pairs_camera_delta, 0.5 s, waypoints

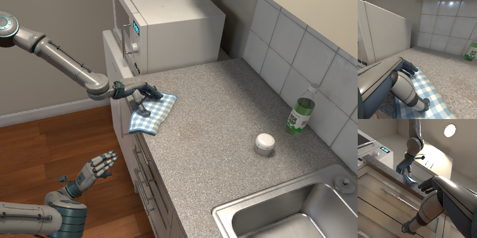R -256 169 1114, 79 -18 59, 26 -77 -58, 93, tips 15 -10 122, 21 103 119, 4 105 122, -12 105 119, -28 102 98. L -95 -58 1133, 66 67 33, -44 71 -55, 78, tips 14 -2 122, 21 -94 122, 4 -95 123, -13 -95 120, -28 -90 104. Camera 944, 7 -71 -70

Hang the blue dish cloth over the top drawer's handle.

R: position x=+0 y=+0 z=+0 thumb thumb_x=+0 thumb_y=+0 thumb_z=+0 index index_x=+0 index_y=+0 index_z=+0 ring ring_x=+0 ring_y=+0 ring_z=+0 | L: position x=+11 y=-25 z=+17 rotation rx=+5.0 ry=-19.4 rz=+11.0 grip=-17 thumb thumb_x=+1 thumb_y=-8 thumb_z=+0 index index_x=+0 index_y=+11 index_z=+2 middle middle_x=+0 middle_y=+10 middle_z=+0 ring ring_x=+0 ring_y=+11 ring_z=-1 little little_x=+1 little_y=+5 little_z=+1
